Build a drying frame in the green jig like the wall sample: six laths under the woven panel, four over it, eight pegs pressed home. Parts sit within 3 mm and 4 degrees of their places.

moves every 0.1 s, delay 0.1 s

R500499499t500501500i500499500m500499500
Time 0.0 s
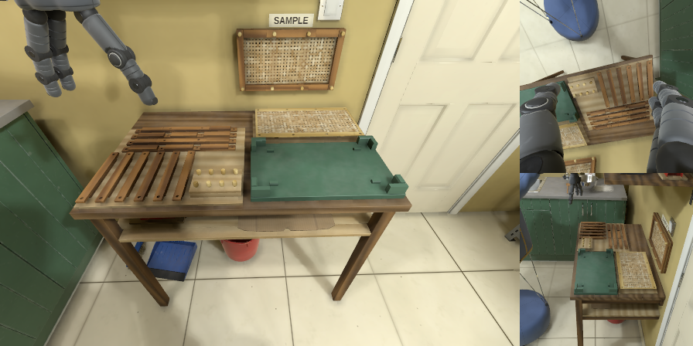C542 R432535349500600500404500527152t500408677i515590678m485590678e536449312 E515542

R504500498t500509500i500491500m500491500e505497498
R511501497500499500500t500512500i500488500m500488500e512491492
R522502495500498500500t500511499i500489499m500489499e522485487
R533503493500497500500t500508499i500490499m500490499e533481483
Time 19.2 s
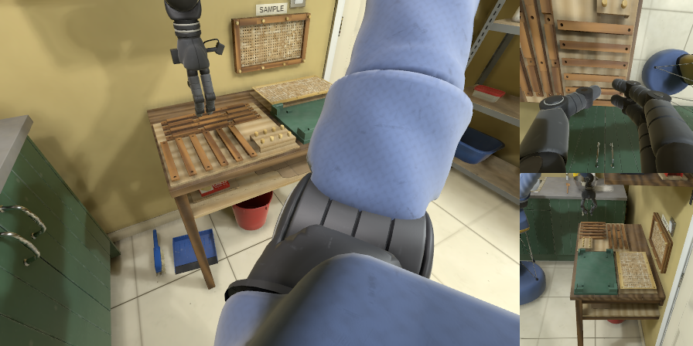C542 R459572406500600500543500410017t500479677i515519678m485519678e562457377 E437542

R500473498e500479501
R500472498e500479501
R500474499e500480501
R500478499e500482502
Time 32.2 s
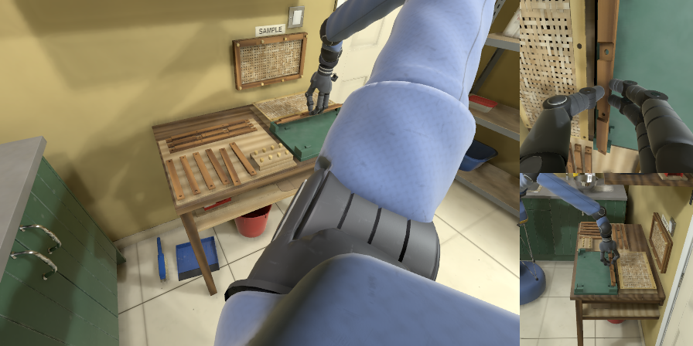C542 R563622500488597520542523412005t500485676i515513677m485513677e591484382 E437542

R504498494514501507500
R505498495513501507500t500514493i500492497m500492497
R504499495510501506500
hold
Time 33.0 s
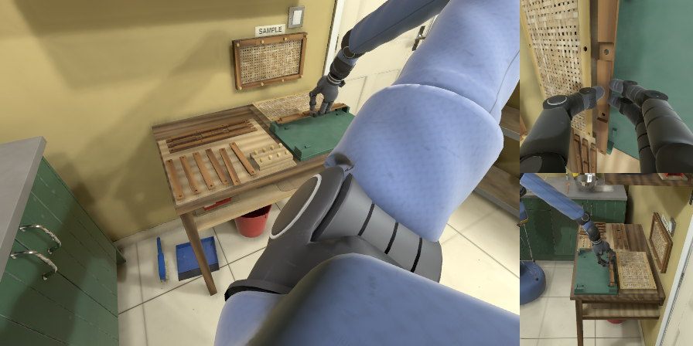C542 R565622498479590538538543418005t500485676i515513677m485513677e604484372 E437542

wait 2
R500498500
hold
R500498500
hold
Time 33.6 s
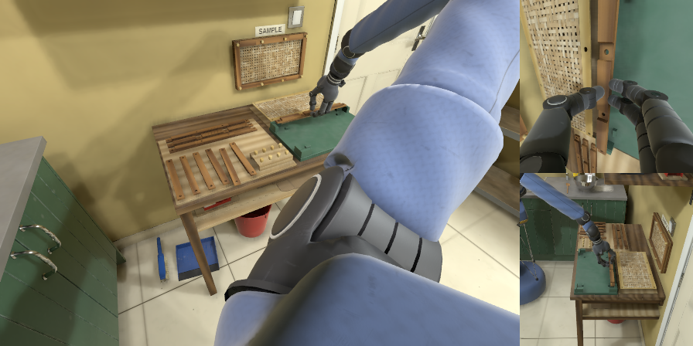C542 R565622498479590538538543418005t500485676i515513677m485513677e604484372 E437542

hold
R500502499500500499500
R501507499499500499500
R501510500499500499500
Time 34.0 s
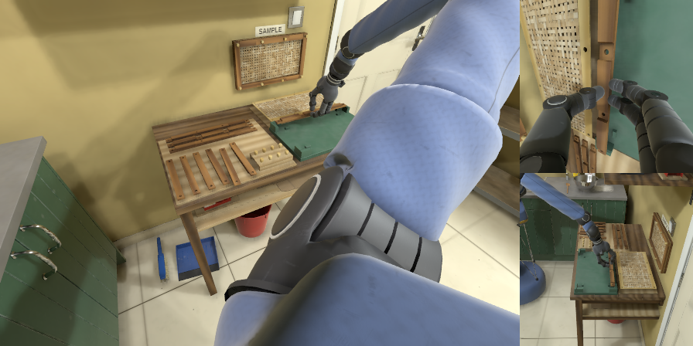C542 R565623499480590538538543418005t500485676i515513677m485513677e604484373 E437542

R500510500i500493498
R499509499
R499509499
R500508499
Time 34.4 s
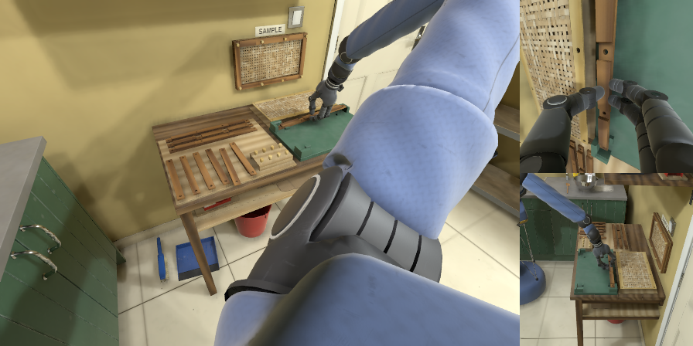C542 R565629499480591537538542418005t500485675i515513677m485514677e603487375 E437542

R500505499
R500501499
hold
hold
R499497499t500507497i500496499m500496499
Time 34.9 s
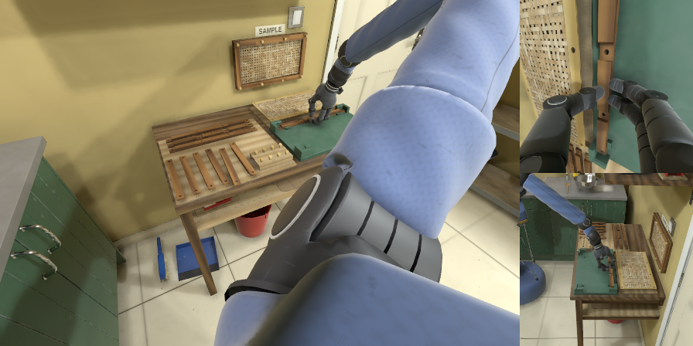C542 R565630499480591537538542418006t500485675i515514677m485513677e603488376 E437542

Rt500499500i500499500m500499500
R500497499t500498500i500501500m500501500
R500497500t500497500i500503500m500503500
hold
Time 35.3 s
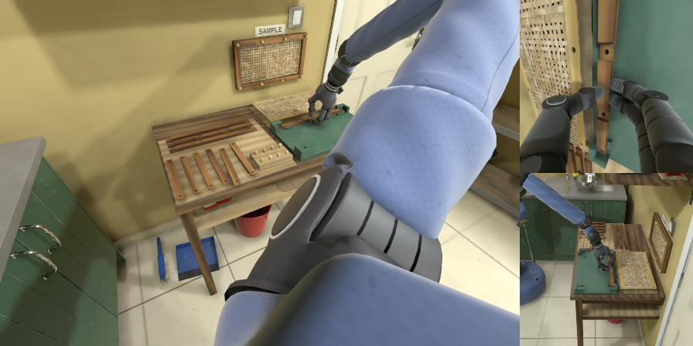C542 R565630499480591537538542418009t500483675i515516678m485515678e603488376 E437542

hold
R499492498
R497485498
R491478496
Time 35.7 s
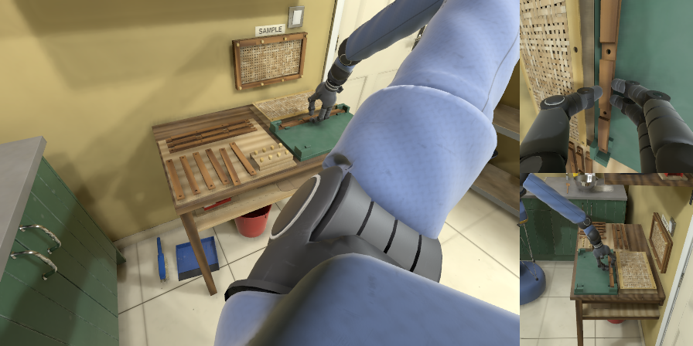C542 R565627499480591537538542418012t500482676i515517678m485517678e603487375 E437542

R482476494t500499500i500502500m500501500
R469479492499500499500t500498501m500502500
R459486490497500499500t500498501
R452493488496500498500
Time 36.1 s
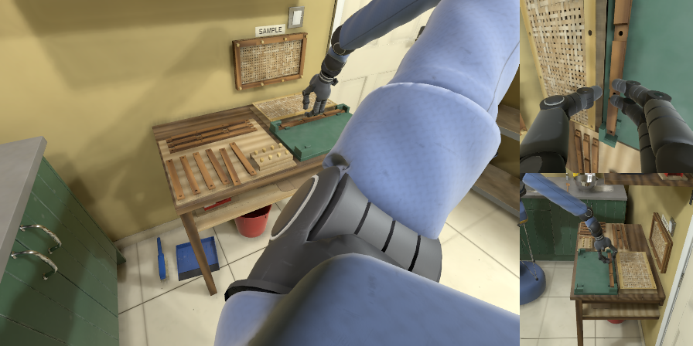C542 R552619496481592535539540417015t500481676i515519678m485518678e599482374 E437542

R449496488495499497500t500499500
R447498487494499497500t500499500
R447498487494500497500
R448498487494500497500
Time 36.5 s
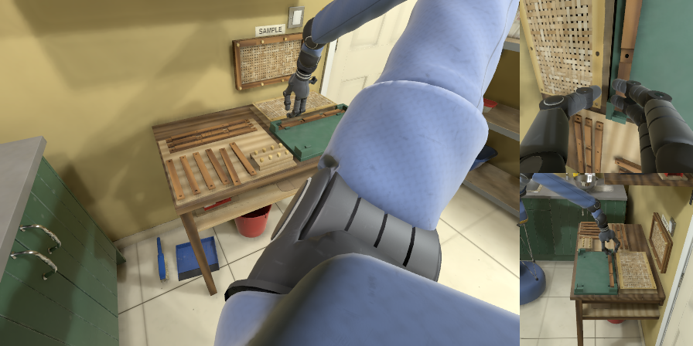C542 R533619491485594529541533415017t500480676i515519678m485519678e592481379 E437542

R448498487493500497500
R447498487492500496500
R448498487493499496500e470519528
R453498488494499497500e473521526
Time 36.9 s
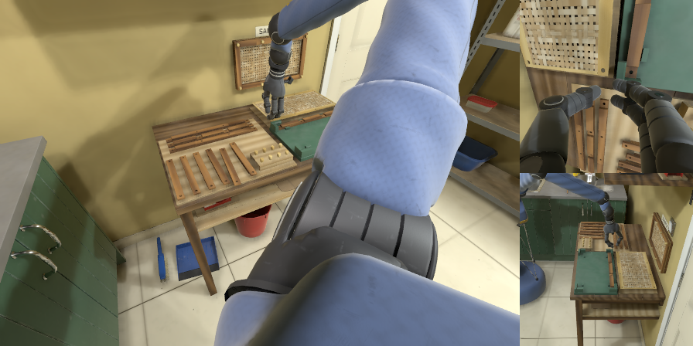C542 R510619486490598519542521412017t500479676i515519678m485519678e580483389 E437542

R457498489494500497500
R459498490494500497500
R460498490495500498500
R460498490496500498500
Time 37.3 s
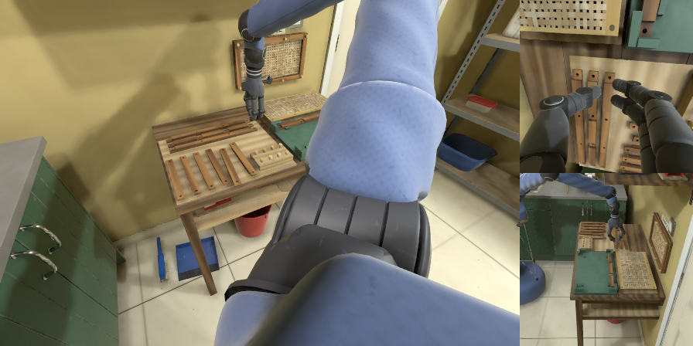C542 R491619482495599510543511411017t500479676i515519678m485519678e567488397 E437542

R458497489496500498500
R456497489496500498500e459509515
R453498488496499498500e460513515
R451499487497500499500
